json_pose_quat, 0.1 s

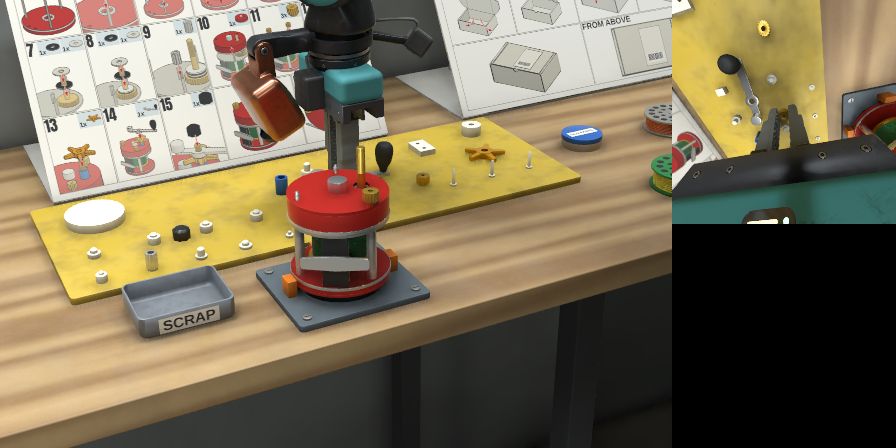R 703 183 49, 0 0 -100, -95 32 0, 14. Base. Camera -62 898 515, 66 -60 -45, -69 -73 -3
{"arm": {"position": [0.703, 0.183, 0.049], "rotation": [0.001, 0.582, -0.813, 0.001], "gripper": 0.014}, "base": [0.000, 0.000, 0.000]}

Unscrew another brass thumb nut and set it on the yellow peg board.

{"arm": {"position": [0.703, 0.183, 0.046], "rotation": [0.001, 0.583, -0.813, 0.001], "gripper": 0.009}}
